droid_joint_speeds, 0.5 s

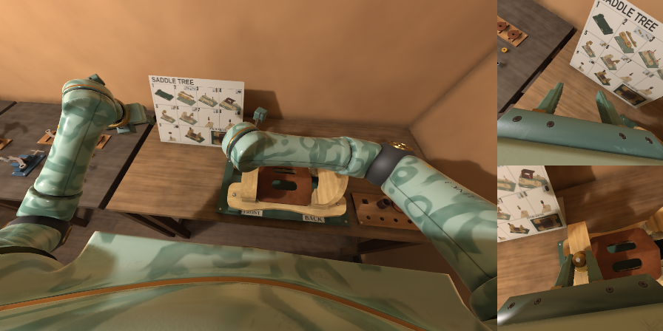R joints 65 7 -84 111 77 -132 -41, 412 33 245, 59 1 -81, 1 -100 0, 21. L joints 16 42 -2 122 65 -120 -101, 465 403 275, 57 23 -79, 37 -93 0, 62. Torso joints 487. Base. Camera 96 8 652, 54 6 -84, 11 -99 0

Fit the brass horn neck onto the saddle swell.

[-0.02, 0.00, -0.01, -0.02, -0.04, 0.04, -0.03, 0.90, 0.01, 0.00, 0.00, -0.01, 0.00, 0.00, -0.01, 0.44, 0.000, 0.000, 0.000, 0.000]
